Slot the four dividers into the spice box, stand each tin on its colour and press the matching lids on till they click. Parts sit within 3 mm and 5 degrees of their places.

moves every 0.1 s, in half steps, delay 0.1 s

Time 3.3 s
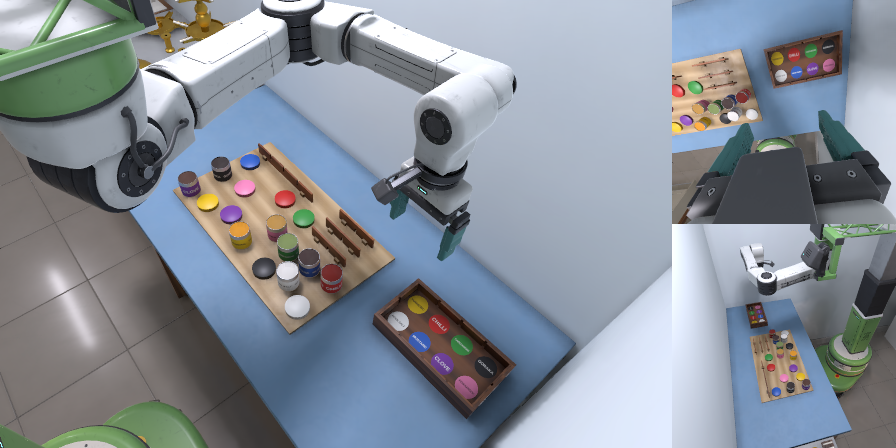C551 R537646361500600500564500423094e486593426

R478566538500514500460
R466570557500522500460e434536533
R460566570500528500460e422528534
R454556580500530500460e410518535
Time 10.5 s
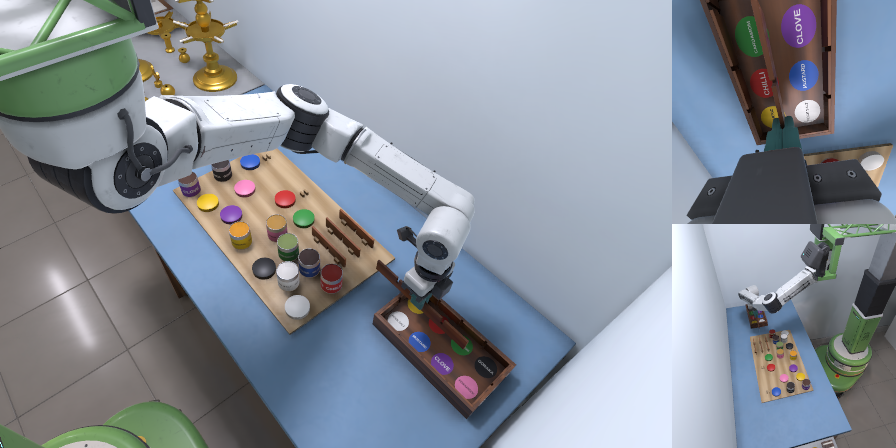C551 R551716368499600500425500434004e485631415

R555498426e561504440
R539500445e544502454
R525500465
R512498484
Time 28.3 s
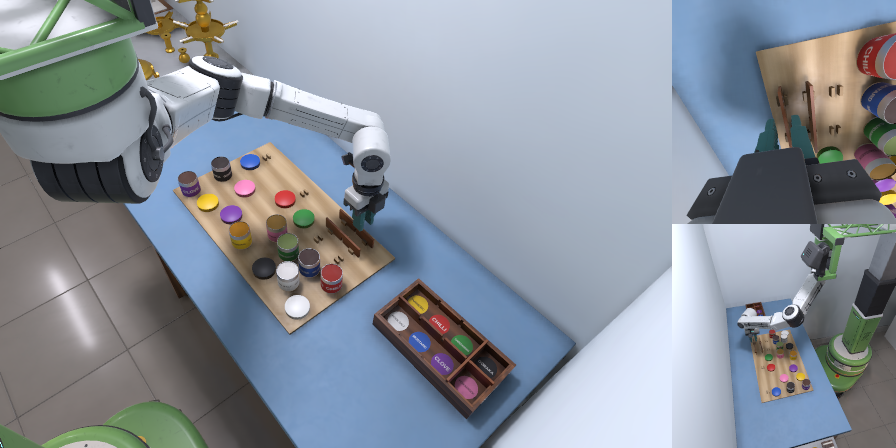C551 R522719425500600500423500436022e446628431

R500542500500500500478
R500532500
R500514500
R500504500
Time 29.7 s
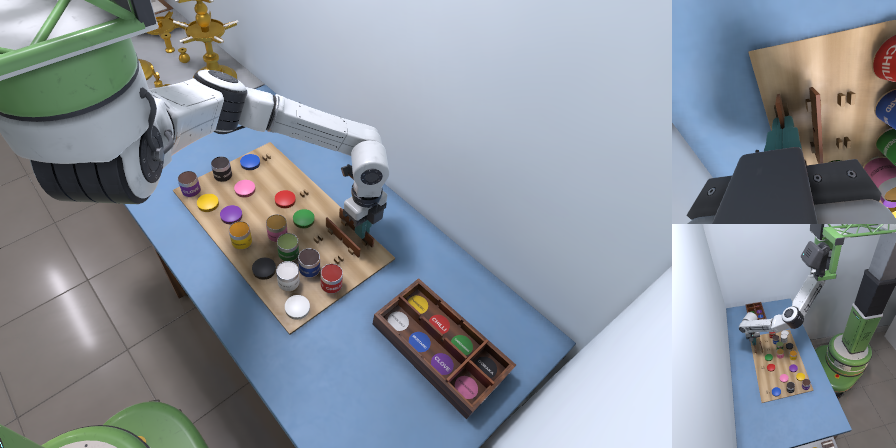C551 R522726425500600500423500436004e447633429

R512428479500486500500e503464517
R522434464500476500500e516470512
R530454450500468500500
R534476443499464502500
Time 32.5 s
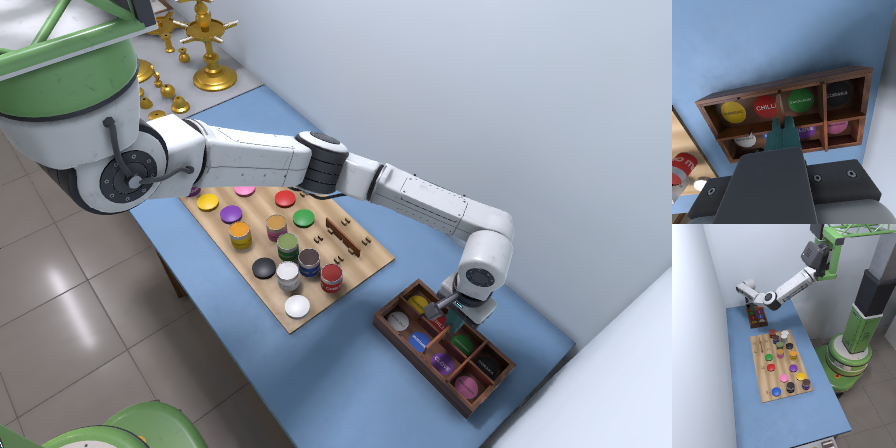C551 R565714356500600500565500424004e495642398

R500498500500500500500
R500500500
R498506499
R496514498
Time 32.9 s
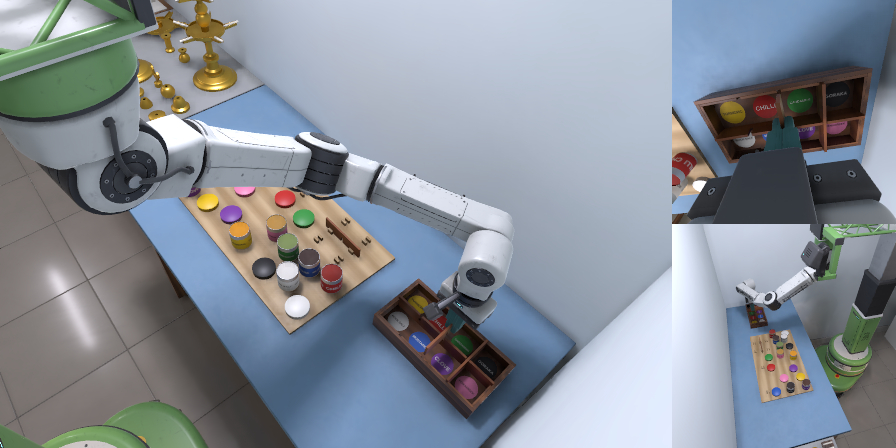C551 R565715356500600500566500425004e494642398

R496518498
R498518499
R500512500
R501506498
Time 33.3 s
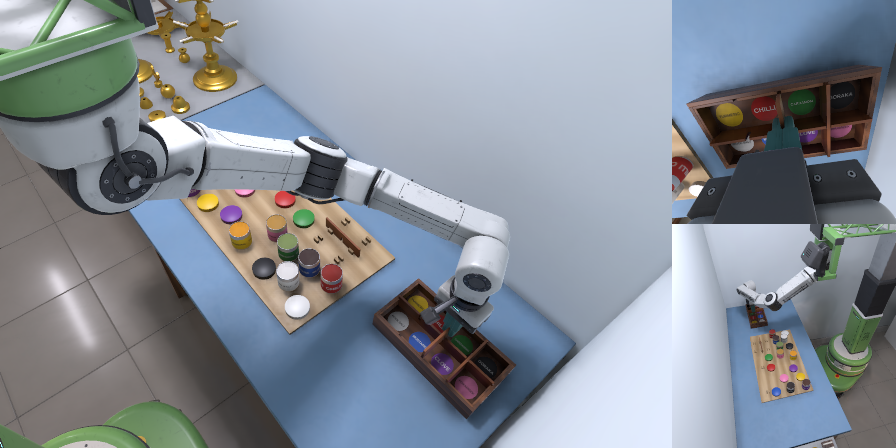C551 R565718356500600500566500425004e494643397

R502502496
hold
R504502500501498498500
R505502504
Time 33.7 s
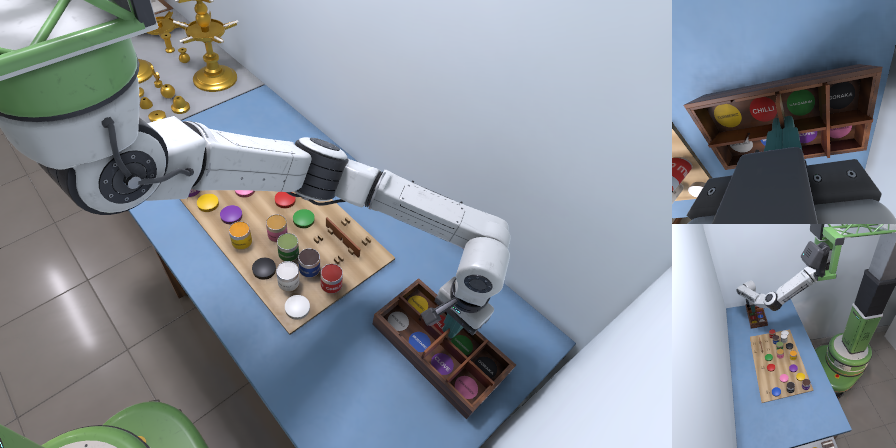C551 R565719355500600500565500424004e494644396

hold
R502502505501500498500
hold
R500502504501502498500
R500504504501500498500
R501506503
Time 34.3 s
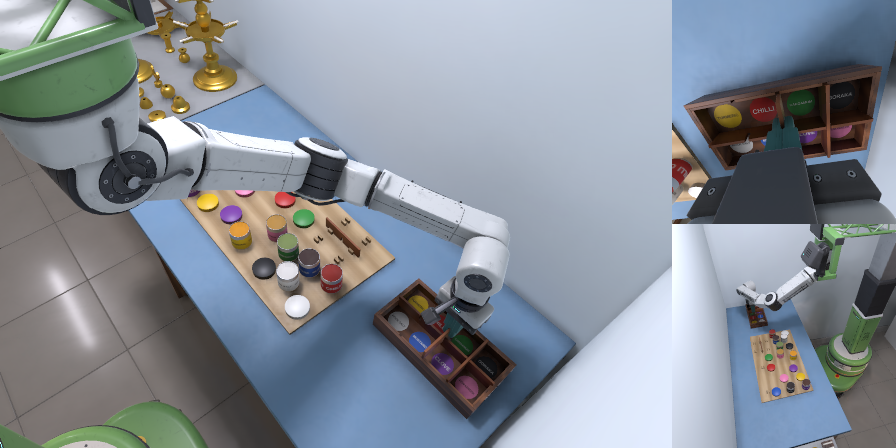C551 R565718356500600499565499424004e494644396

R501506503502498501500
hold
hold
R498502504
R496500503
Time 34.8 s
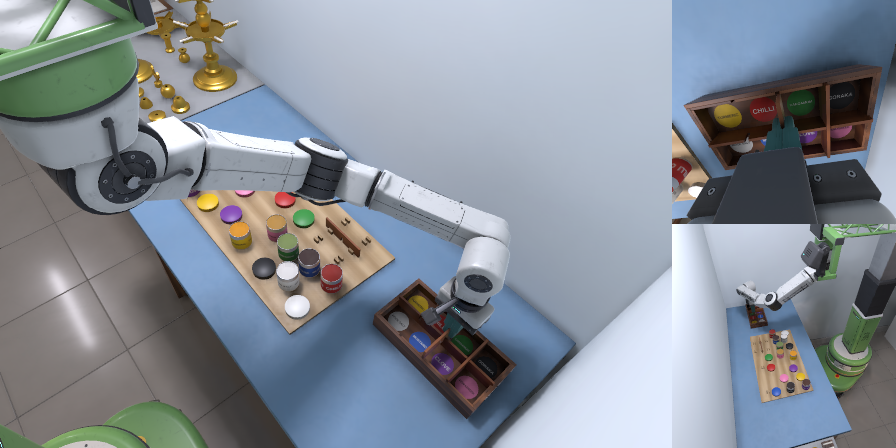C551 R565718356500600500565500424004e494644396

R497500501
hold
R502500496
R504500497
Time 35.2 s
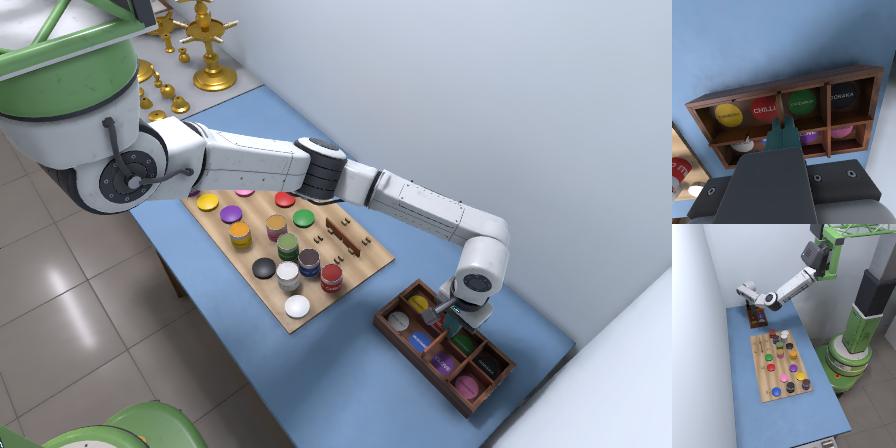C551 R565719356500600500566500425004e494644396

R504500500501498498500
R505500504
hold
R502502505501502498500
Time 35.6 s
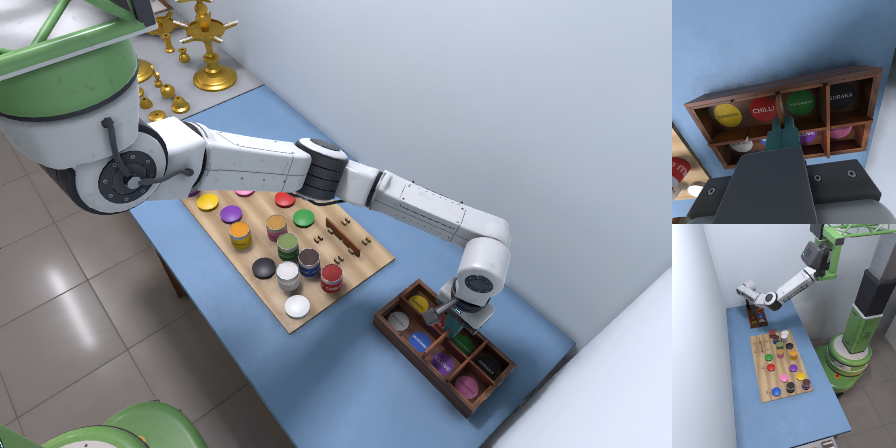C551 R565718356500600500566500425004e494644396

Re502494505
R496502503500502500500
R497500501
R499502497500498500500
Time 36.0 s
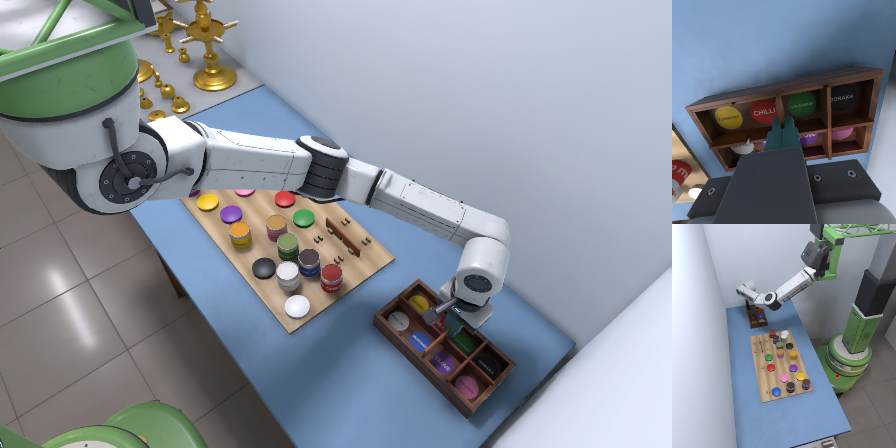C551 R565719356500600500565500424004e495643397

R499502497
hold
R498500499
hold
R498502499
R498508499
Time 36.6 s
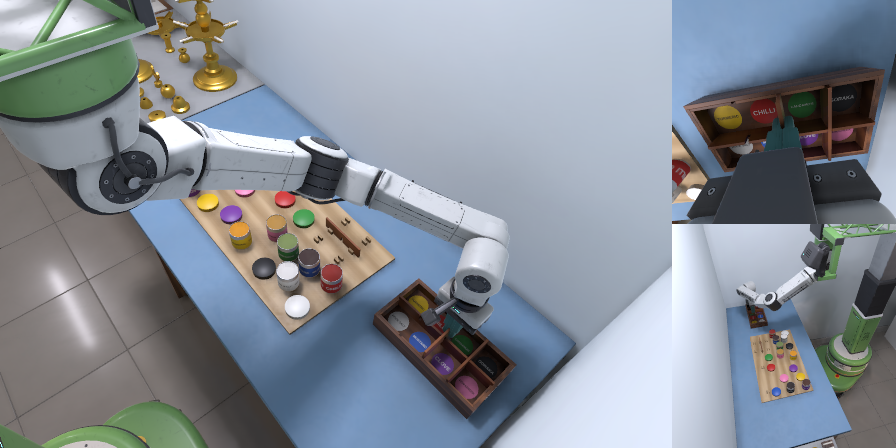C551 R565719356501600500566500425004e494643396

R498514499
R499518497
R498522499
R498516499
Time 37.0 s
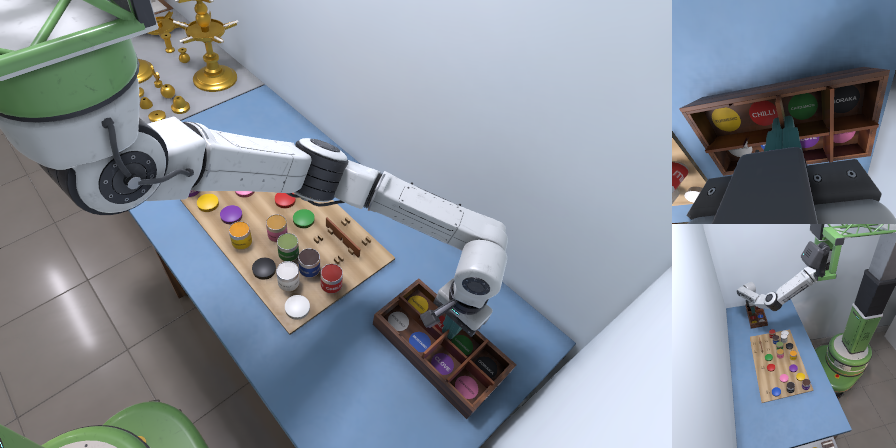C551 R565722356500600500566500425004e494644395

R500510500500500500518
hold
hold
hold
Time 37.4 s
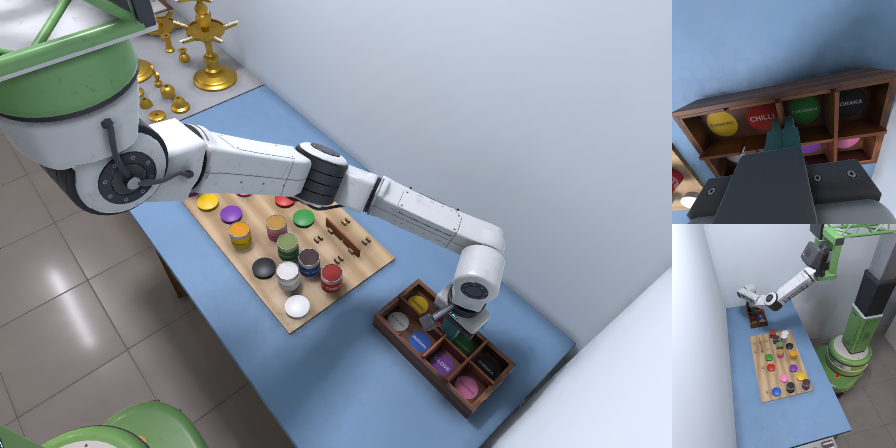C551 R565724356500600500566500425008e494645394

hold
hold
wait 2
R500484500
R498466499
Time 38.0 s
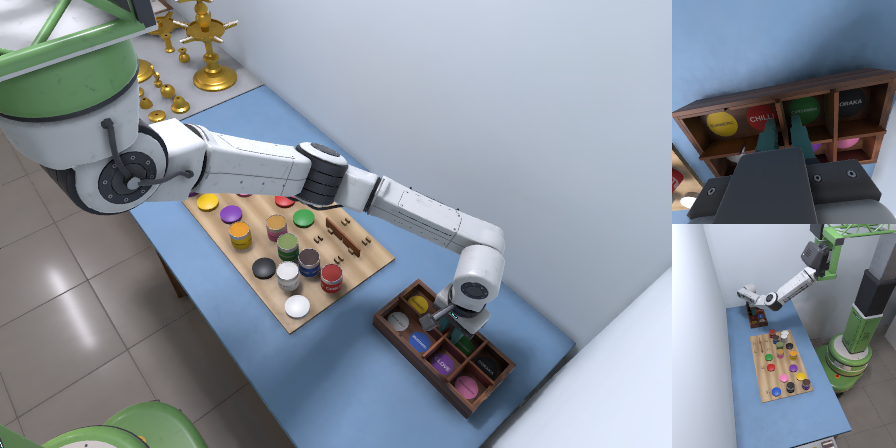C551 R565724356500600500566500425022e494645394

R500438500
R496418503500502500500e504468529
R484424519500514500500
R470448537499526502500
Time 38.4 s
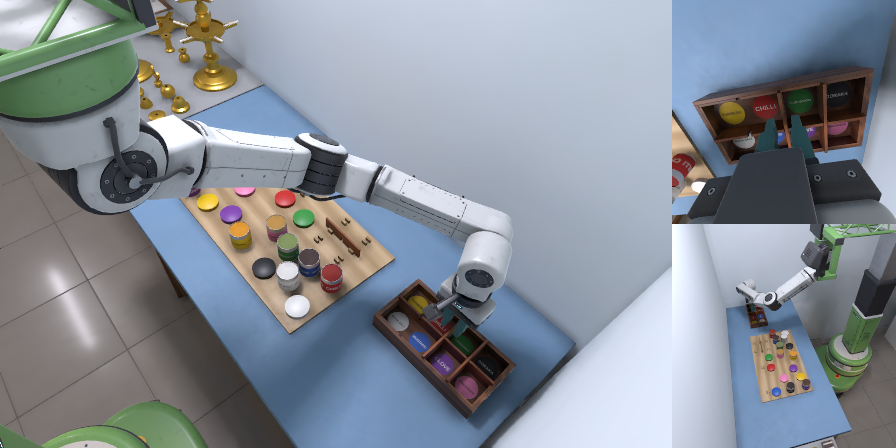C551 R565712356501600500565500424022e494641399

R460478547499534502500
R456500550500538500500
R454512551502540501500e454494542
R456512552502540501500e456490541
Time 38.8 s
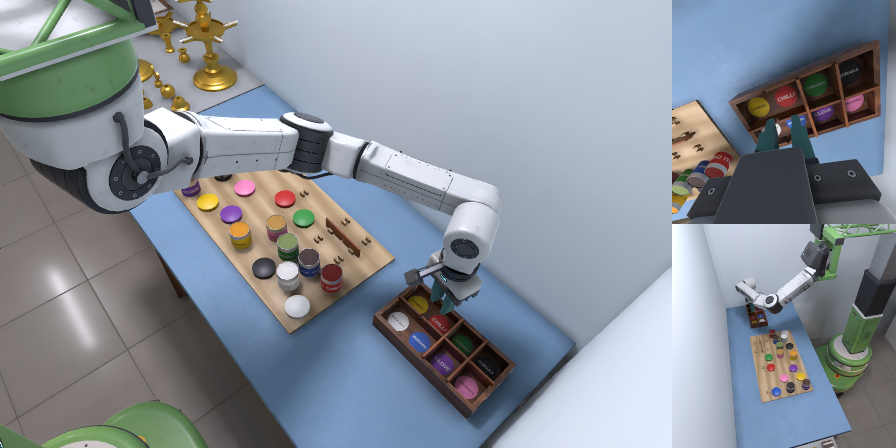C551 R557706365501600500546499411022e486639408

R457510553499538502500e453492538
R456512552499538502500e450494536
R457512553500538500500e451492534
R456512552500540500500e452490532
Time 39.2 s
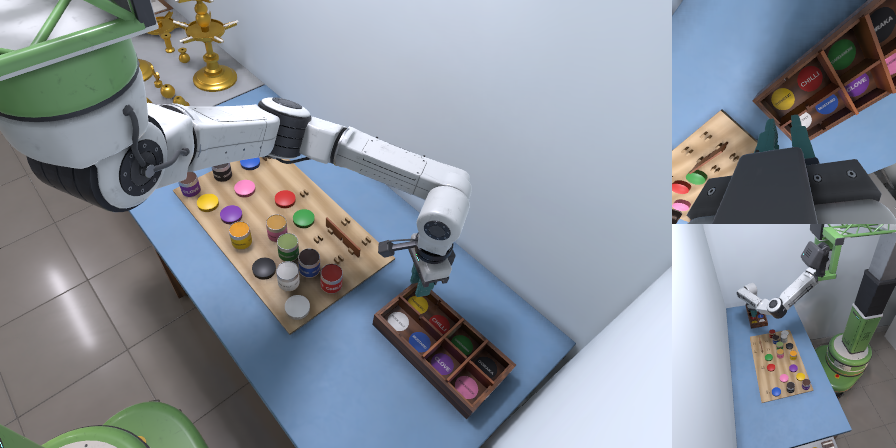C551 R548709376500600500519500402022e476637417

R456510552500540500500
R456510552500538500500
R456512552500538500500
R456512552499540502500
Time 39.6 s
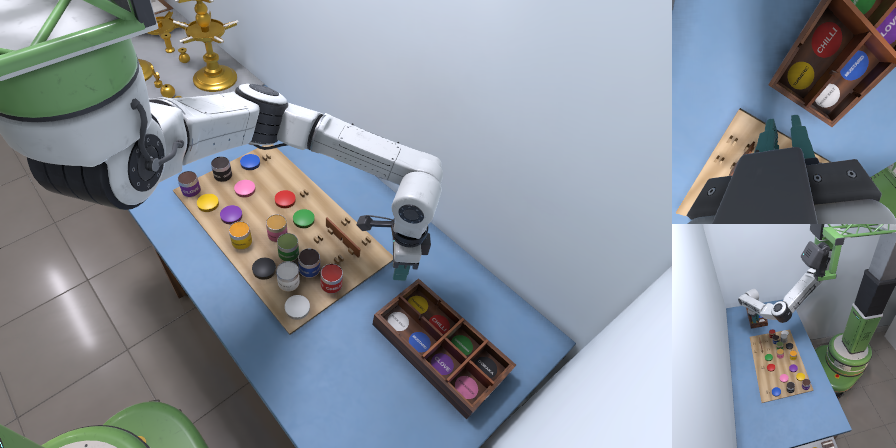C551 R539711387501600500490500400022e465635423

R456510552499540502500
R457510553500538500500e456478523
R457510553500538500500
R456512552502540501500
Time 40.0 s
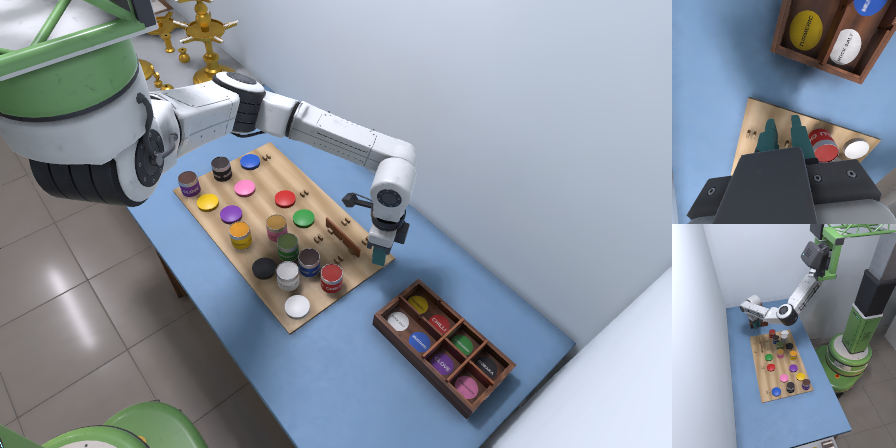C551 R530714397500600499465499406022e455632428

R455512554502540501500
R456510552500538500500
R459510549500536500500
R462510544500534500500
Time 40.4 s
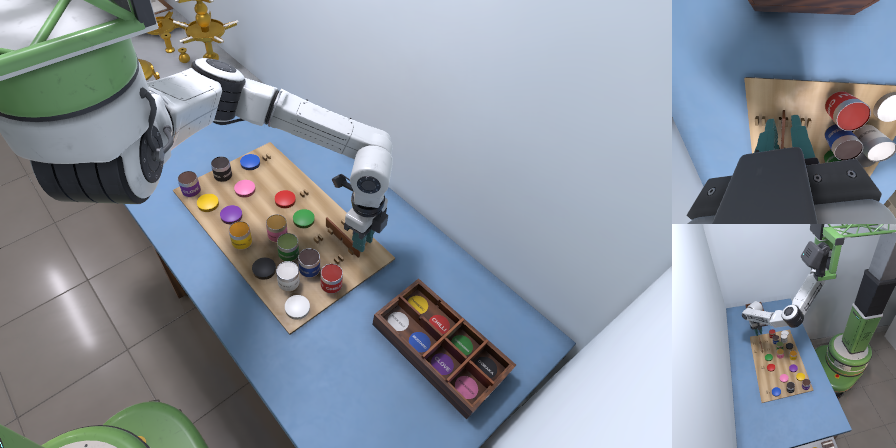C551 R520716410500600500437500422022e445628432

R471506533500526500500
R481504522500516500500e486488507
hold
R498500504
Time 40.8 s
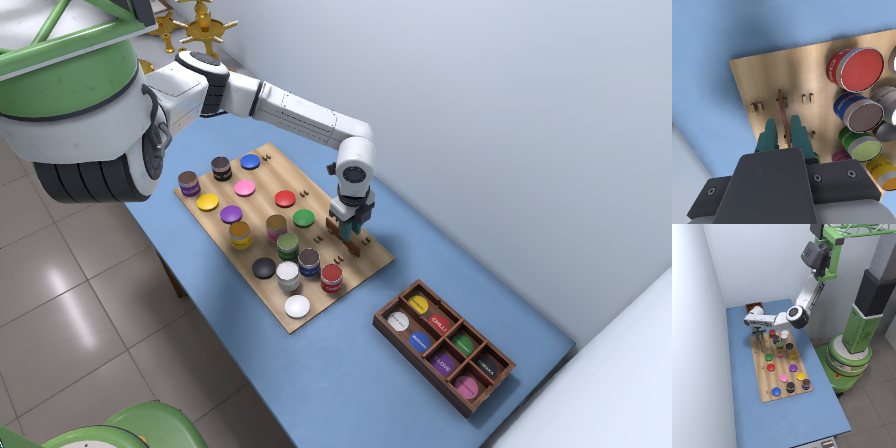C551 R513718417500600500423500436022e439626433

hold
hold
R500514500
R500530500
R500542500
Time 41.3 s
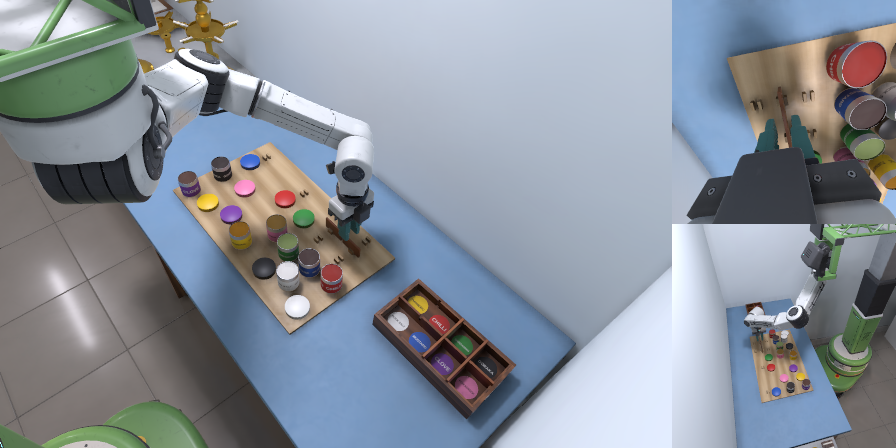C551 R513718418500600500423500436022e439626433

R500542500500502500478
R501530498
R500514500
R500504500
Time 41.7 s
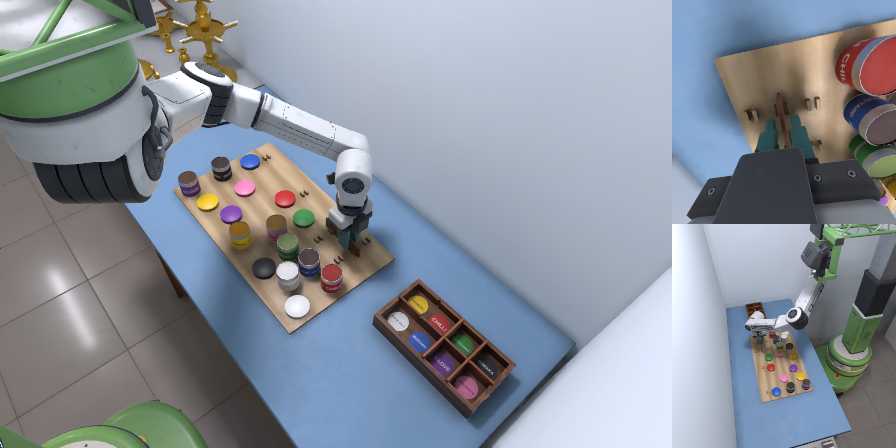C551 R513727418500600500423500436018e441631431

hold
hold
R500486500
R501470498500498500500
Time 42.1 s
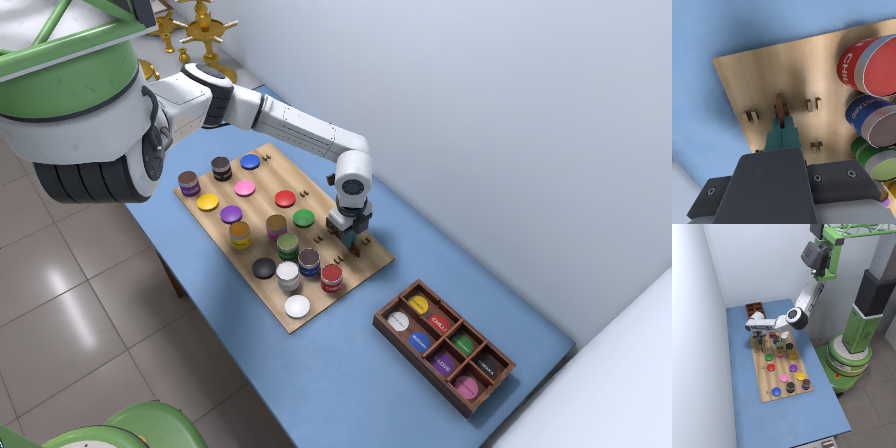C551 R513728418500600500423500437004e441631431

R504442495500494500500
R510420487500488500500e500458518
R520416476500478500500e510458516
R528426464500470500500
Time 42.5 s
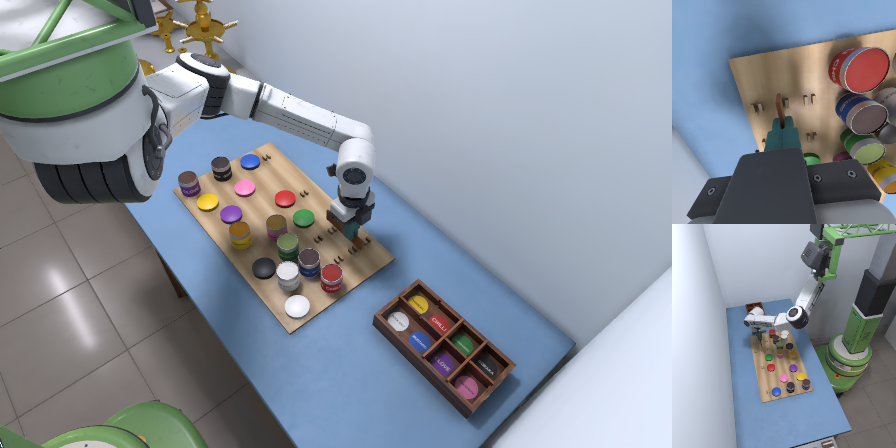C551 R514717417500600500426500433004e440626433

R532446460499464502500
R533466458499462502500
R535482459500462500500
R535490459500462500500
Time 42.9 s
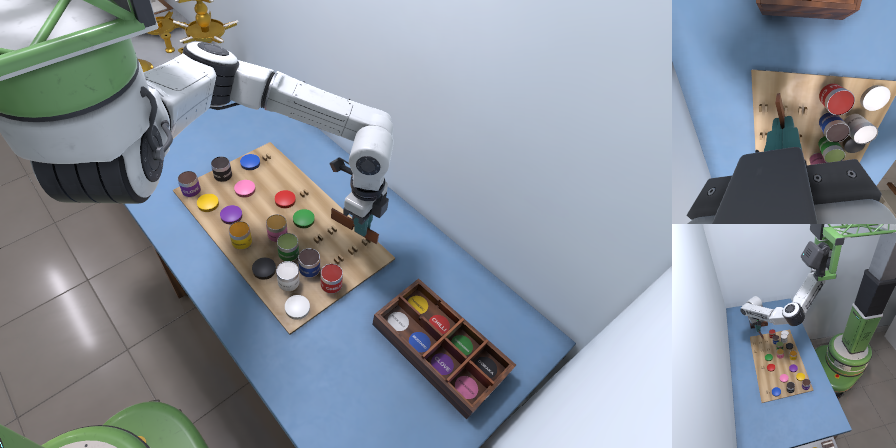C551 R521705409500600500445500417004e446623434

R533496458500462500500
R533502458500462500500
R533506458501464498500e541516484
R535508459501464498500
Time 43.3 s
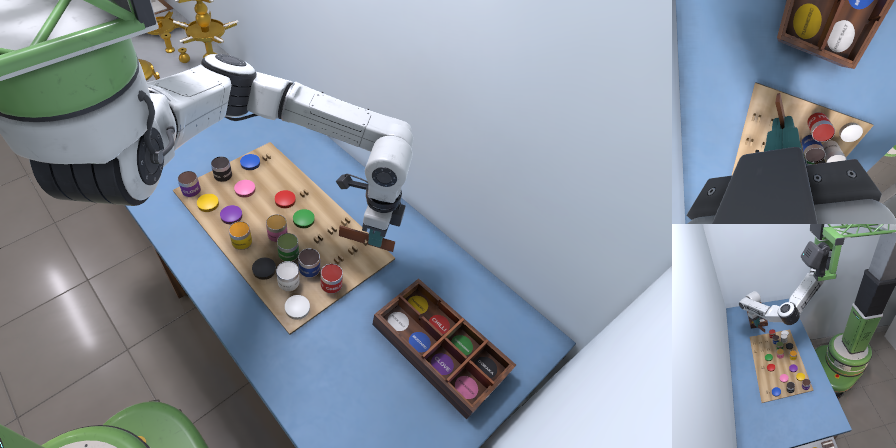C551 R528704400500600500470500405004e453627431

R535508459500462500500
R533508458500462500500
R533510458500462500500
R533510458500462500500
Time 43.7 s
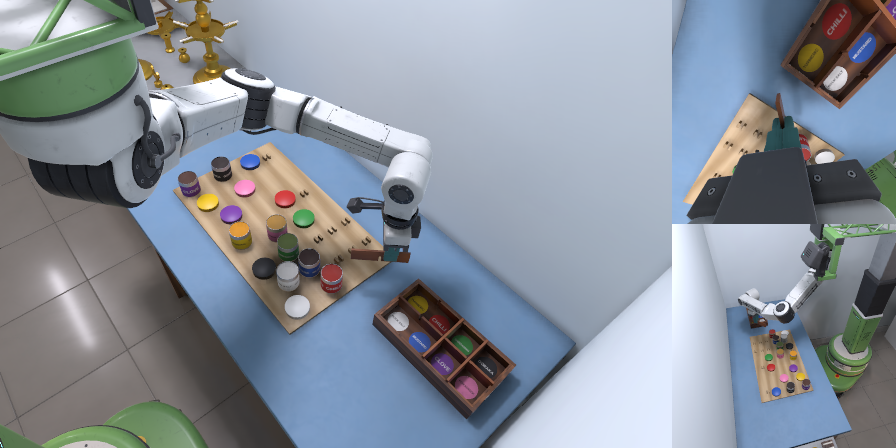C551 R535706391500600500497500400004e462631426

R535510459500462500500
R535510459501462498500e539516474
R533510458501462498500
R533510458500464500500
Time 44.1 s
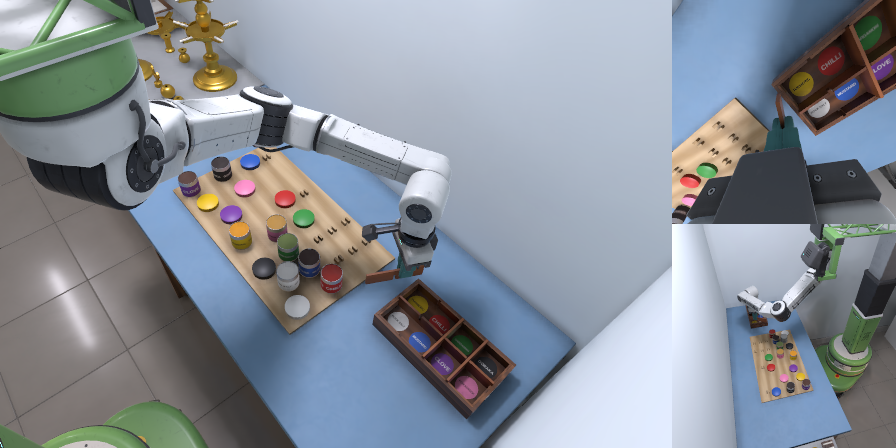C551 R543708382500600500525500403004e470636421

R533512458500464500500
R533512458500462500500
R531514462501464498500
R529514467501468498500
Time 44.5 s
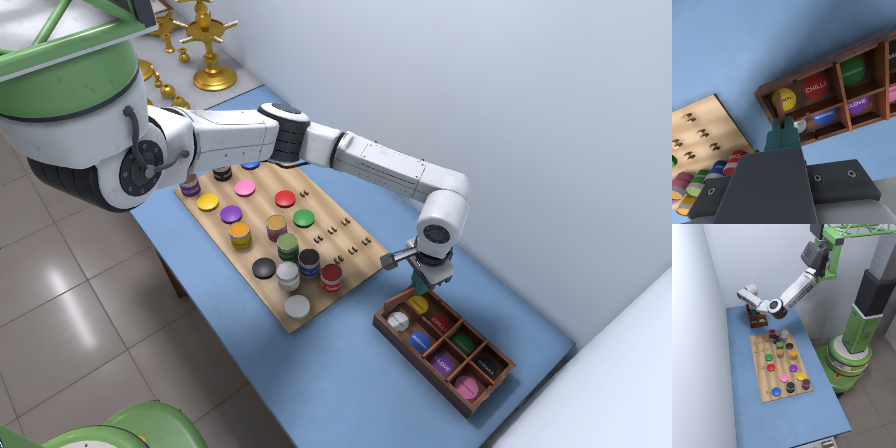C551 R550711373500600500551500414004e478640413

R521514474500478500500
R512510484498486499500e515502487
R505506494
hold
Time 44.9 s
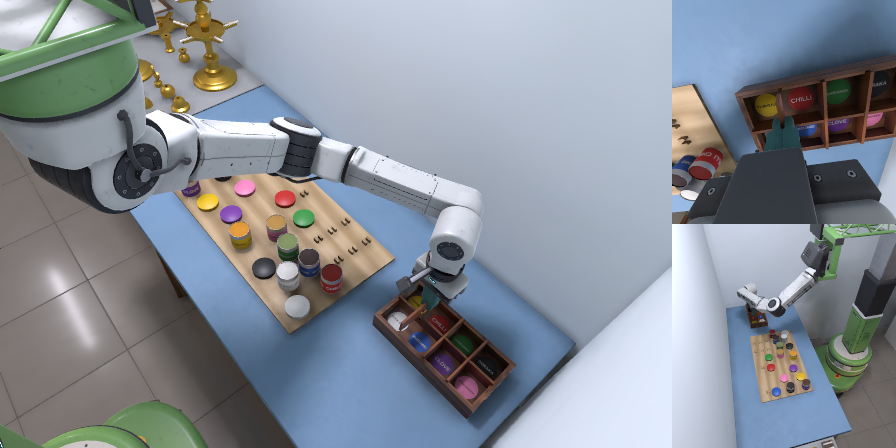C551 R554714368500600500565500424004e483642408

R500500500500500500500
hold
R498500499
R499506497
R499514497
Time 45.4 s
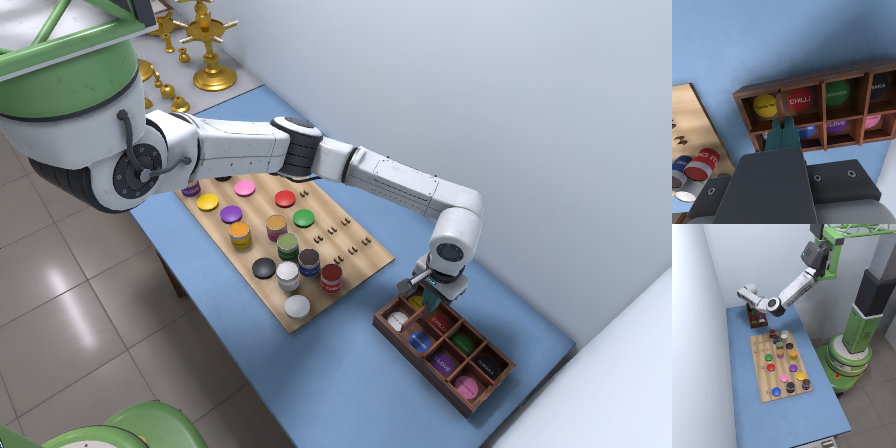C551 R555714368500600500566500425004e483642408

R498518499
R497518501
R500512500
R501506498
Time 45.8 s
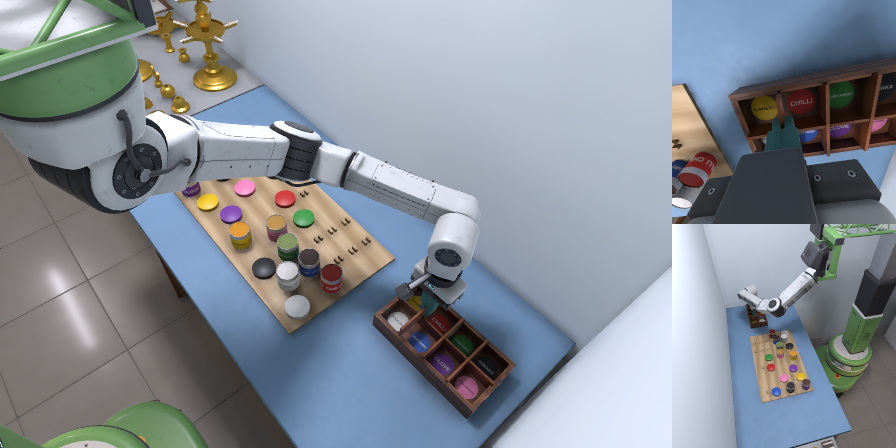C551 R554718368500600500566500425004e483644407

hold
R504502497
R504502500
R505502503501498498500
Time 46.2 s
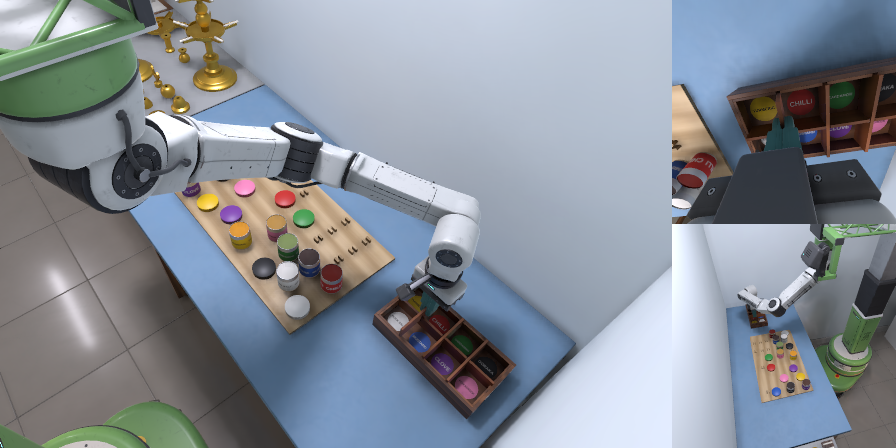C551 R554718367499600500566500425004e483644407

R505502504501500498500
R501500503
R499500502501502498500
R497500501
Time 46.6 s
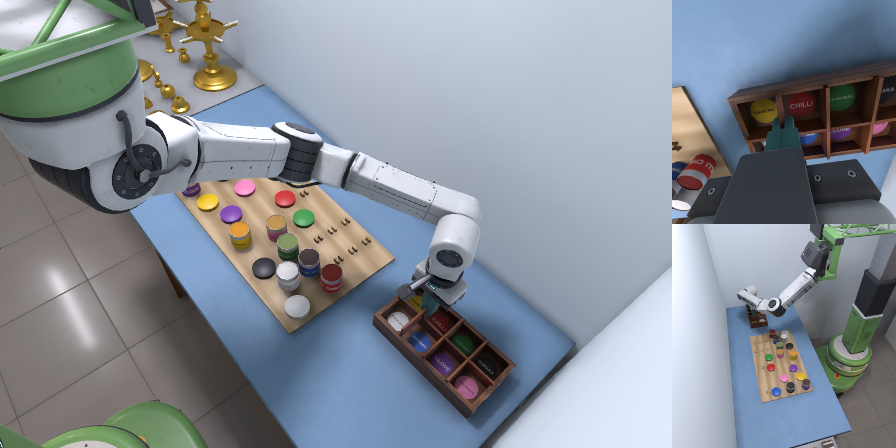C551 R555718368500600500566500425004e483644407

R498502499
R499504497
hold
R498500499500498500500
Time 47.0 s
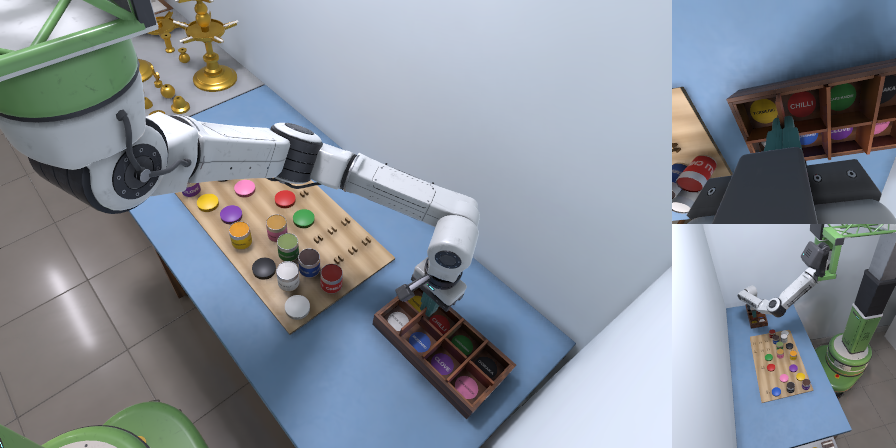C551 R555719368500600500565500424004e483644407

hold
hold
R500506500
R500514500
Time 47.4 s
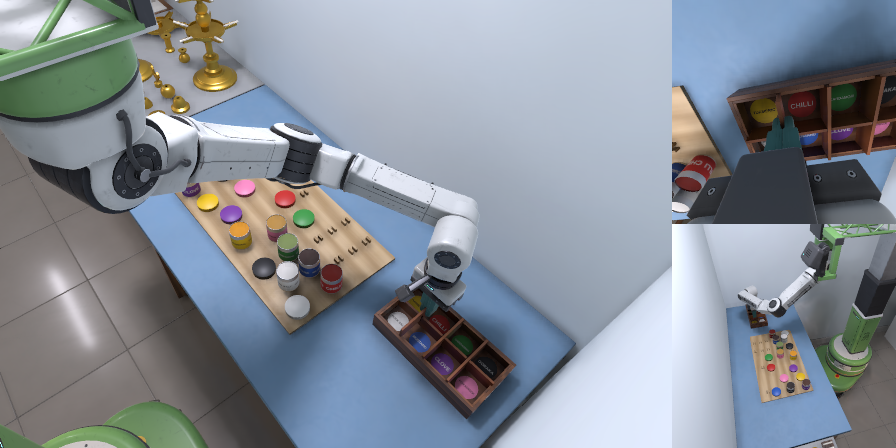C551 R555719368500600500566500425004e483644407

R500518500
R501518498
R501514498
R500510500500500500518
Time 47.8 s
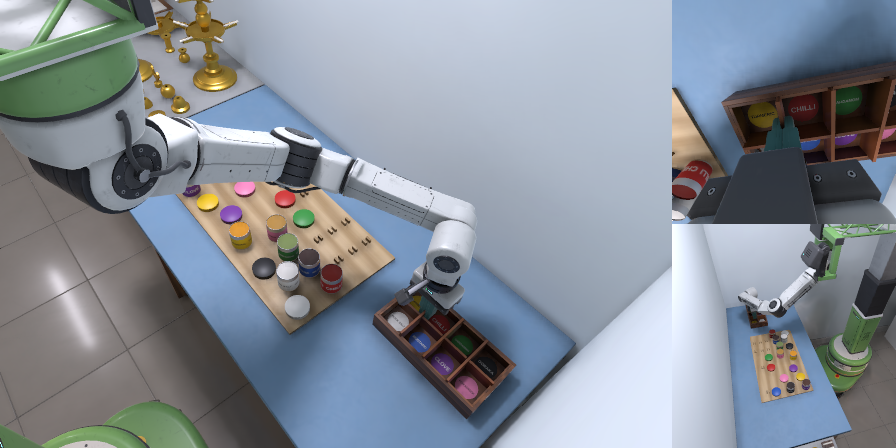C551 R555723368500600500566500425004e483646405

hold
hold
hold
hold
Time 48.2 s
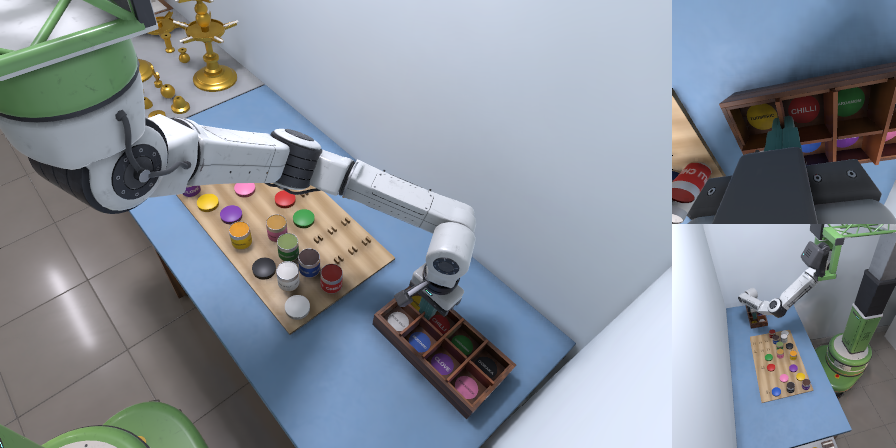C551 R555724368500600500566500425006e483646405

hold
hold
hold
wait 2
R500488500
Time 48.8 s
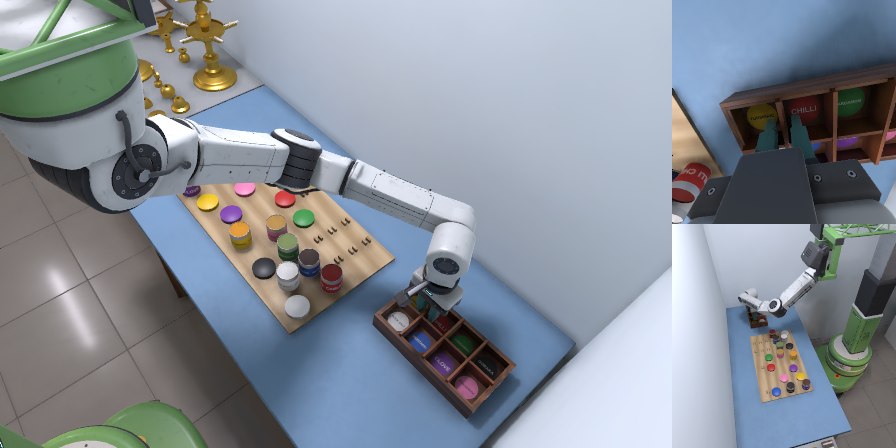C551 R555724368500600500566500425022e483646405

R500470500500500500540
R500444500500500500540e504476520
R492428503500502500540e501468527
R462438515500512500540e472476540
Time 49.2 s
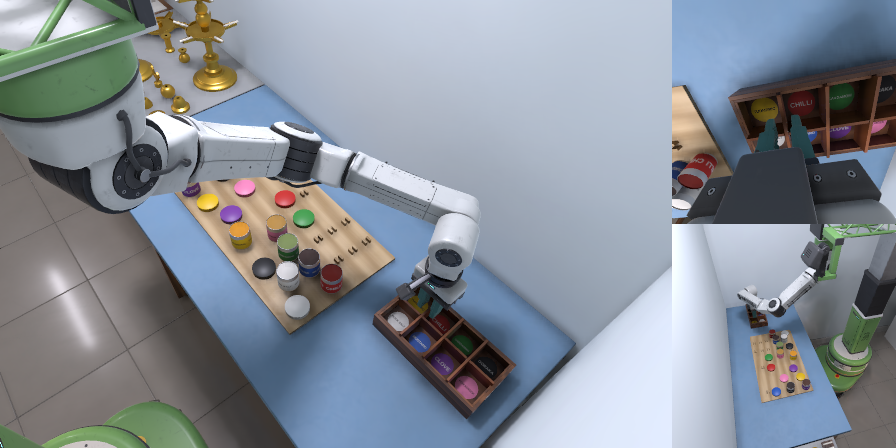C551 R555716368500600500566500425022e483644407

R431464529499524502540e442488548
R411488538499530502534e422494552
R405504542500534500500e413494548
R403512543500534500500e408494545
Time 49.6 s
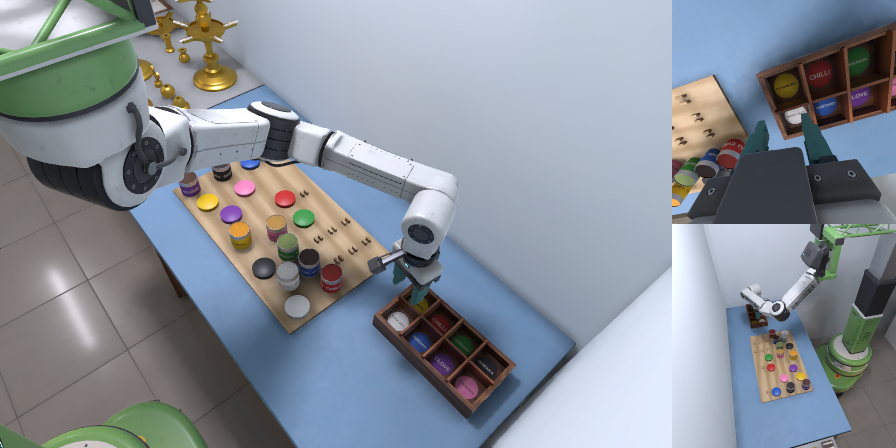C551 R540709374500600500552500414053e472640417

R403512543499534502500e408488541
R401512542499534502500e408482536
R403510543501534503500
R409510539502532501500
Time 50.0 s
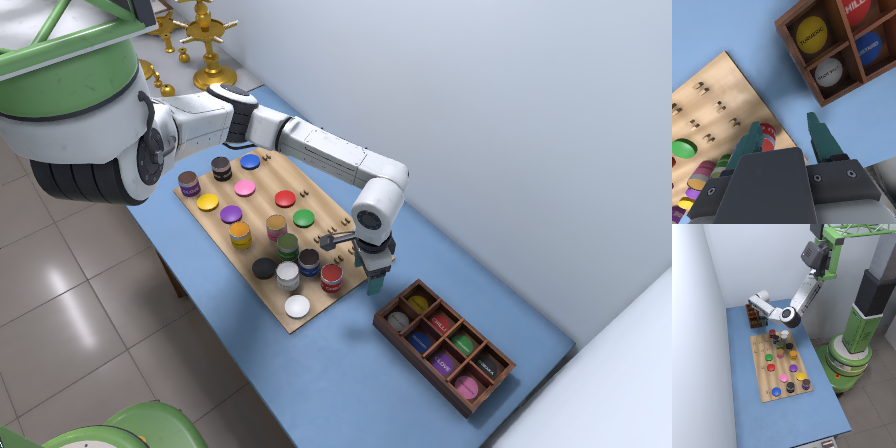C551 R519712383500600500528500404064e452638425

R419510535500528500500
R442506526499520502500
R464504516499512502500
R483502508499506502500
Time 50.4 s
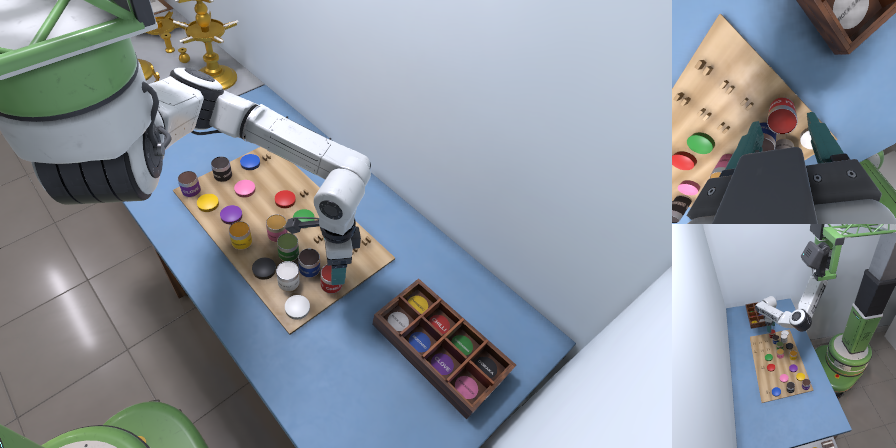C551 R504713390500600500511500401064e436633430

R495500502500502500500
hold
hold
R500514500
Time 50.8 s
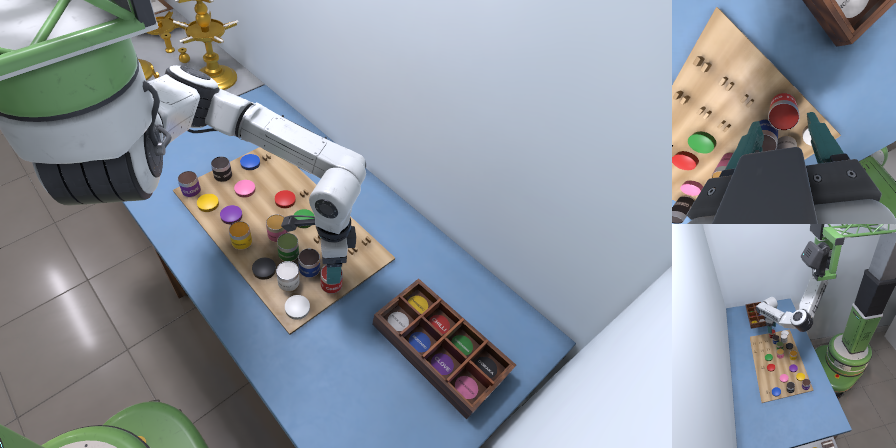C551 R503714390500600500509500400064e434632430

R500530500
R500538500
R500536500500500500476
R500526500
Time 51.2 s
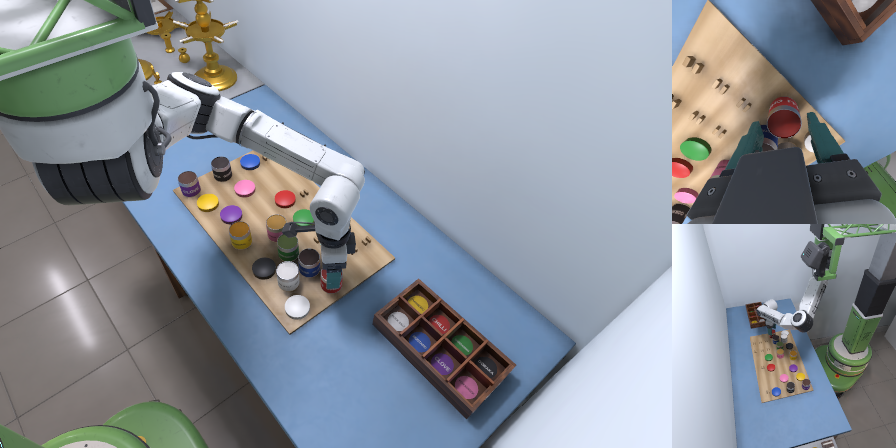C551 R503720390500600500509500400064e434635429

R500514500
hold
hold
hold
